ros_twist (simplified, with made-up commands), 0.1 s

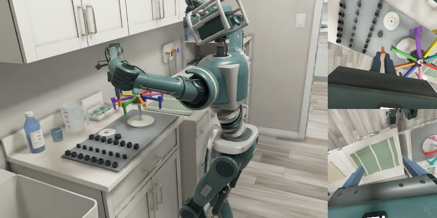R 345 -331 419, 0 0 -100, 0 100 0, 110. L 426 274 245, 3 0 -100, 29 -96 1, 13. Base. Camera -471 1254 680, 51 -77 -37, -85 -53 -6

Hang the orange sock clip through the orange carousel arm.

right_twist: {linear: {x: 0.000, y: 0.000, z: 0.000}, angular: {x: 0.00, y: 0.00, z: 0.00}}
right_gripper: {position: 0.110}
left_twist: {linear: {x: -0.126, y: -0.157, z: 0.021}, angular: {x: 0.02, y: -0.03, z: -1.68}}
left_gripper: {position: 0.000}
cmd_vel: {linear: {x: 0.000, y: 0.000}, angular: {z: 0.00}}
